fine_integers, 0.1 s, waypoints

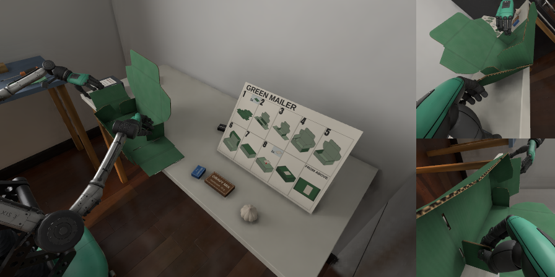R 610 -126 858, 71 -2 -70, 3 100 0, 0, tips 16 43 123, 21 55 125, 6 54 126, -9 34 113, -28 49 109. L 576 300 869, 39 -23 -89, -41 82 -40, 70, tips 15 -4 124, 21 -89 125, 4 -89 125, -13 -90 121, -28 -91 108. Base. Camera 255 -820 1477, 54 52 -66, 70 -71 1
60992,-12648,85781,406,23498,-116,0,1632,4323,12320,2079,5496,12546,578,5367,12610,-935,3436,11337,-2798,4916,10913,57572,30015,86860,-7132,26793,-4804,6990,1519,-442,12433,2108,-8916,12517,392,-8949,12506,-1256,-8989,12132,-2790,-9148,10840,0,0,0

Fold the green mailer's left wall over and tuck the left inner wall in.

60971,-12742,85308,370,23644,-159,0,2139,8084,9943,1927,3158,11329,494,3866,11838,-1144,4129,11817,-2775,4990,10910,57861,25426,90080,-7125,26924,-5419,6999,1517,-441,12430,2117,-8828,12518,389,-8932,12504,-1260,-8972,12132,-2790,-9145,10842,19,-4,-1
